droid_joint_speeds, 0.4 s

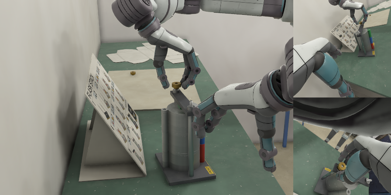R joints 122 14 -88 82 130 -107 -110, 620 82 247, 0 2 -100, -100 -8 -1, 32, tips 21 32 153, 33 84 154, 9 84 155. L joints 84 99 -54 107 134 -61 -46, 551 502 261, 3 -23 -97, -66 73 -19, 119, tips 22 14 152, 30 -130 154, 6 -130 154. Torso joints 449. Base. Camera 735 1163 620, -3 -93 -36, -100 4 -4

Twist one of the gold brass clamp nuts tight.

[0.02, -0.02, -0.04, -0.01, 0.01, 0.00, -0.09, 0.72, 0.000, 0.000, 0.000, 0.000, 0.000, 0.000, 0.000, 0.000, 0.000, -0.01, 0.00, -0.01, -0.01, 0.01, 0.00, -0.01, 0.00, 0.000, 0.000, 0.000, 0.000, 0.000, 0.000, 0.000, 0.000, 0.000, 0.003, 0.000, 0.000, 0.000]
